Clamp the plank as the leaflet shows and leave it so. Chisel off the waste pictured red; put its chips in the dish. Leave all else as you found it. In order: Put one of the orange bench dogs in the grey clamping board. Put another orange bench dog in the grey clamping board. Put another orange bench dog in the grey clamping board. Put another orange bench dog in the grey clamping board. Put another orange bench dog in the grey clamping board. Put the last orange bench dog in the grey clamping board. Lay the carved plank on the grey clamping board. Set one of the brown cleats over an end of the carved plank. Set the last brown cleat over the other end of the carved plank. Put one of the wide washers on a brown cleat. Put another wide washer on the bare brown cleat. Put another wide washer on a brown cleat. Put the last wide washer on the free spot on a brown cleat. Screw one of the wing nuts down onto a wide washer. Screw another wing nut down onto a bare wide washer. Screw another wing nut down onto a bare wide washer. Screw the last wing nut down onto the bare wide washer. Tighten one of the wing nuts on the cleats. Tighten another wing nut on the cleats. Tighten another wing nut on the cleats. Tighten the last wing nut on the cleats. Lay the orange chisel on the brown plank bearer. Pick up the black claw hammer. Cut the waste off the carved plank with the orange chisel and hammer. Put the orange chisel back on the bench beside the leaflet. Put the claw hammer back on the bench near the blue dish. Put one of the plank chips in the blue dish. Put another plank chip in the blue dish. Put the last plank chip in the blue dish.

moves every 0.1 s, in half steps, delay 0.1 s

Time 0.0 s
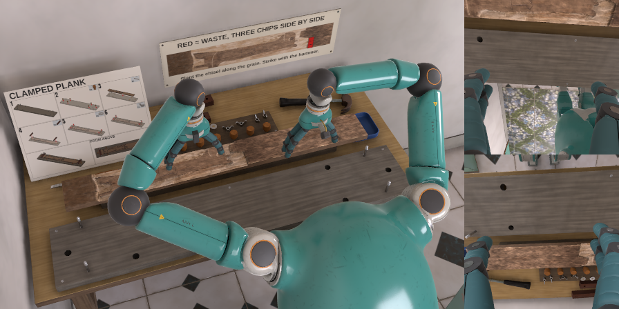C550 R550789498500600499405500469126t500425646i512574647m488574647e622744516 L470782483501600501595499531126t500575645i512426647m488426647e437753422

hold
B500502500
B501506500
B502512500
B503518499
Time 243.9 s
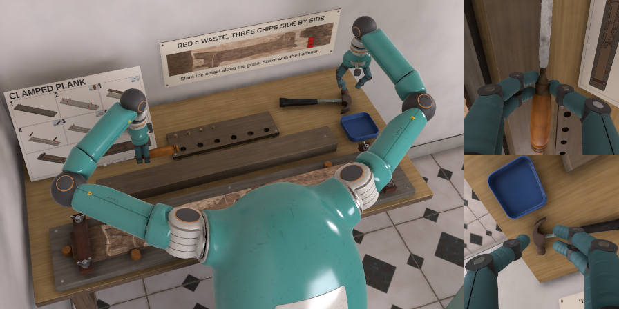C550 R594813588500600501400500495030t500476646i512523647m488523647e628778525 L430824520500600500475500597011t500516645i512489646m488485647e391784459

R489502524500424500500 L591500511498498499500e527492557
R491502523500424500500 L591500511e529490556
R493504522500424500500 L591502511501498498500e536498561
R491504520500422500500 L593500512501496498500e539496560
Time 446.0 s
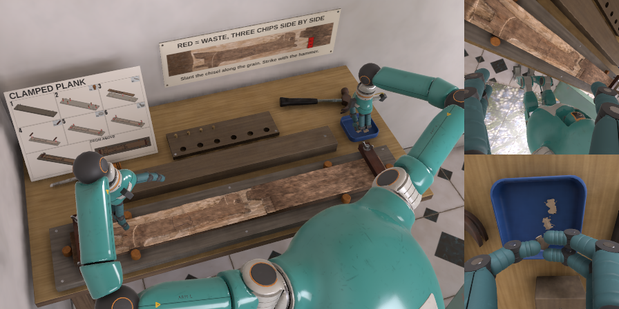C550 R602846569499600502530502404002t500490628i512510630m488508630e656769518 L438779445533590528563457565126t500575645i512426647m488425647e436765366

R500506500t500499500i500501500m500501500
Rt500498500i500503500m500503500
Rt500496500i500504500m500504500
Ri500503500m500504500
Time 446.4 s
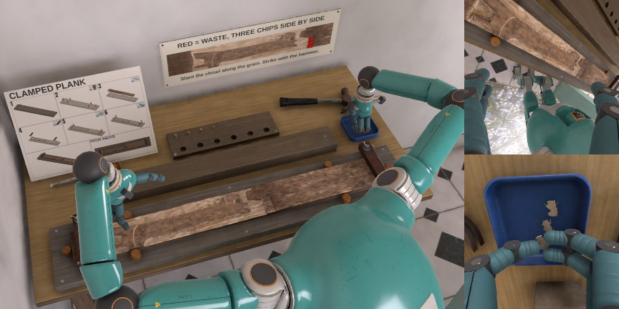C550 R602847569499600502530502404005t500489629i512512631m488510630e656770518 L438779445533590528563457565126t500575645i512426647m488425647e436765366

Ri500501500m500503500
Rt500498501
Rt500496501i500503500m500504500
hold
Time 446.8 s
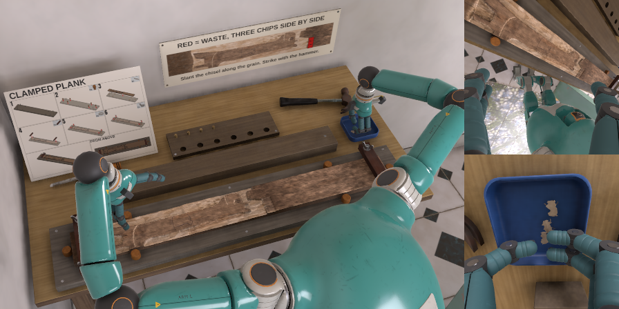C550 R602847569499600502530502404011t500485629i512514631m488513630e656770518 L438779445533590528563457565126t500575645i512426647m488425647e436765366

hold
hold
Rt500497500i500503500m500504500
Rt500497500
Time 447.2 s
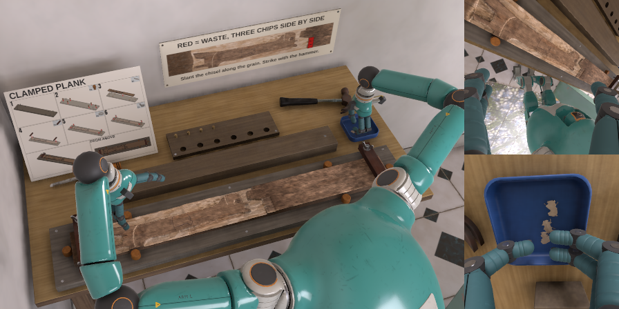C550 R602847569499600502529503404018t500482629i512517631m488517630e656769518 L438779445533590528563457565126t500575645i512426647m488425647e436765366

hold
hold
Rt500496500i500503500m500503500
Ri500503500
R499498502
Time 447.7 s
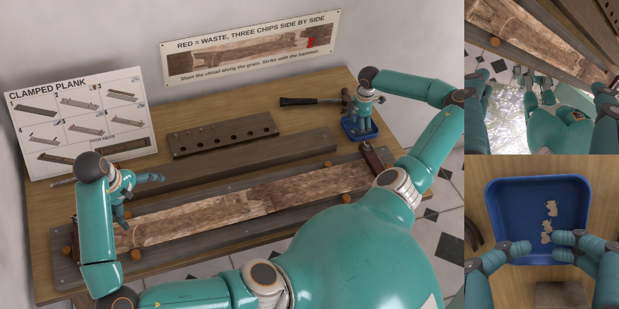C550 R602847569499600502529503404026t500478629i512520631m488521630e656769518 L438779445533590528563457565126t500575645i512426647m488425647e436765366

Rt500499500
R500500500t500497500i500504500m500503500
Ri500503500
R500498500
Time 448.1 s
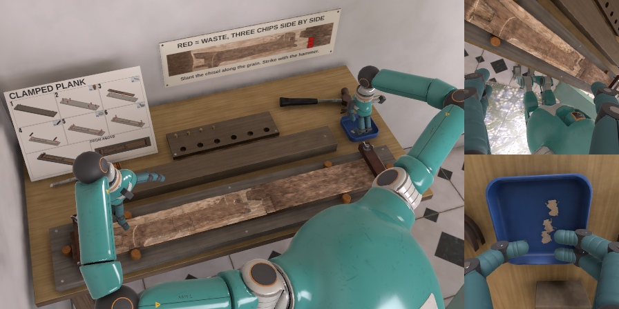C550 R602847569499600502530503404031t500475629i512524631m488523630e656770518 L438779445533590528563457565126t500575645i512426647m488425647e436765366

R500498500
Rt500497500i500503500m500503500
Rm500503500
R500498500t500497500i500503500m500503500
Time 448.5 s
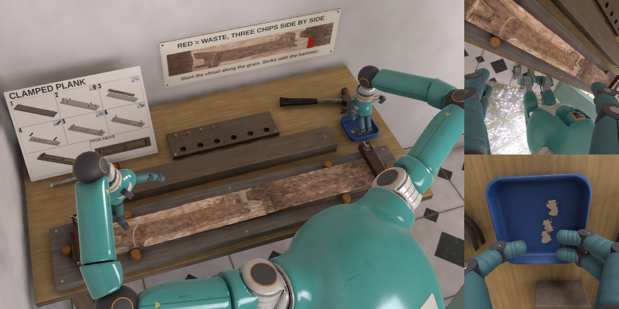C550 R602847569499600502529503404036t500473629i512526631m488526630e656769518 L438779445533590528563457565126t500575645i512426647m488425647e436765366

R500496500t500496500i500504500m500504500
R499494502
R501494503t500495503i500505502m500505503
R500494500t500498501i500503500m500503501
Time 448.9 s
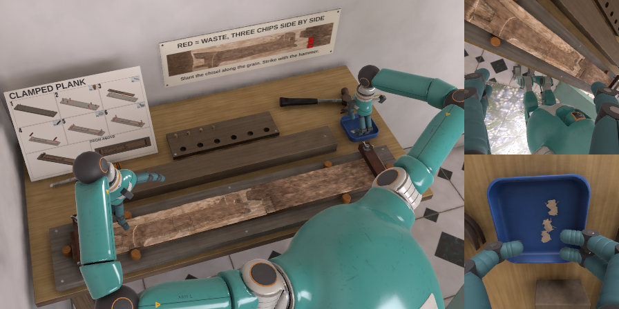C550 R602846569499600502529503404044t500469629i512530631m488530631e656769518 L438779445533590528563457565126t500575645i512426647m488425647e436765366

R500494500t500495505i500506505m500506505
R500490500
R497482498
R493474496
